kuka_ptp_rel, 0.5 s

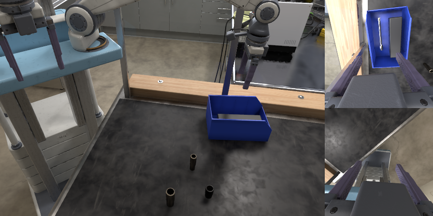R joints -29 2 110 0 68 29, 570 -27 404, 0 0 -100, 0 -100 0, 80. L joints 44 57 58 -3 69 10, 672 582 215, -8 -2 -100, 80 -60 -5, 80. Torso joints 888. Camera 1146 -67 705, -65 42 -64, 55 84 -1

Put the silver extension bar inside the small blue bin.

END
